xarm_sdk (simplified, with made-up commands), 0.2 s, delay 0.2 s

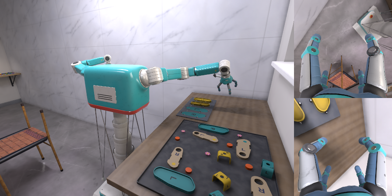R 484 -682 166, 53 -15 -83, 26 -91 32, 100, tips 0 -57 123, 57 0 123, 0 57 123, -57 0 123. L 341 376 187, 0 0 -100, 0 -100 0, 126, tips 0 73 123, 73 0 123, 0 -73 123, -73 0 123. Base. Camera -805 -718 509, 81 48 -33, 49 -87 -5
right.set_servo_cartesian([483.7, -682.5, 165.9, 158.8, -26.5, 25.5])
right.set_gripper_position(674)
right.move_thumb(0.0, -56.7, 123.4)
right.move_index(56.9, 0.0, 123.4)
right.move_middle(0.0, 56.7, 123.2)
right.move_ring(-57.0, 0.0, 123.3)
left.set_servo_cartesian([340.6, 376.3, 187.3, 180.0, 0.1, 0.0])
left.set_gripper_position(850)
left.move_thumb(0.0, 72.7, 123.1)
left.move_index(72.8, 0.0, 123.1)
left.move_middle(0.0, -72.8, 123.1)
left.move_ring(-72.8, 0.0, 123.1)
base.move(0.0, 0.0, 0.0)

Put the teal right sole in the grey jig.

right.set_servo_cartesian([477.9, -737.4, 207.5, 146.6, -35.0, 32.6])
right.set_gripper_position(676)
right.move_thumb(0.0, -57.4, 123.2)
right.move_index(57.3, 0.0, 123.4)
right.move_middle(0.0, 57.3, 123.1)
right.move_ring(-57.7, 0.0, 123.2)
left.set_servo_cartesian([340.6, 376.4, 187.1, 180.0, 0.0, 0.0])
base.move(0.1, 0.0, 0.0)
